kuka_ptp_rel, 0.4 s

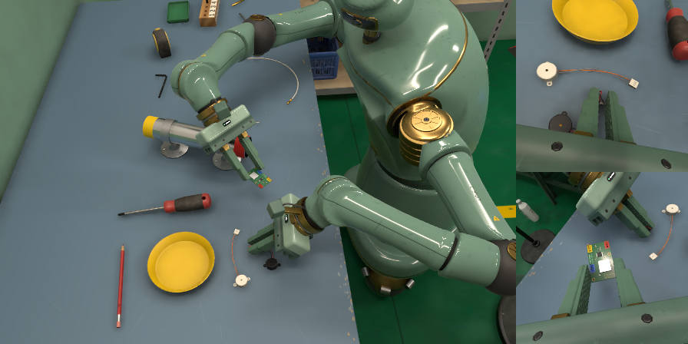R joints 130 -17 -77 40 -78 96 -89, 562 236 97, -39 64 -67, 86 51 -1, 29. L joints 107 94 -67 134 -126 67 18, 585 364 17, 73 -13 -67, -18 -98 -1, 10. Torso joints 32. Camera 635 823 809, -9 -63 -77, -98 20 -5

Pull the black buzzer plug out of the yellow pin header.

R: GRIP(0.0)
L: PTP_REL {A1 -0.03, A2 0.04, A3 0.05, A4 -0.16, A5 0.21, A6 -0.02, A7 -0.23}
L: GRIP(45.6)
